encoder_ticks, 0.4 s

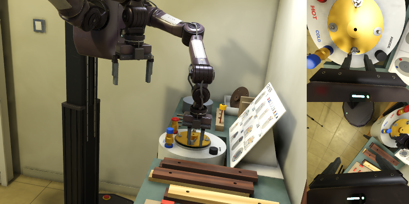R joints 161 66 -146 140 -80 24 -172, 323 -281 1158, 0 -1 -100, 58 82 -1, 110. L joints 78 -5 -112 57 -65 0 79, 496 -45 877, 0 0 -100, 97 24 0, 38. Torso joints 852. Base. Camera 833 -1193 1430, -40 86 -31, 90 44 6
3885,2798,385,3640,1132,2322,92,110,2930,1994,771,2699,1304,2052,2943,38,852,0,0,2048

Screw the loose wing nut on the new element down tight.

3884,2799,384,3639,1132,2321,90,110,2931,2041,780,2779,1303,2022,2969,38,852,0,0,2048
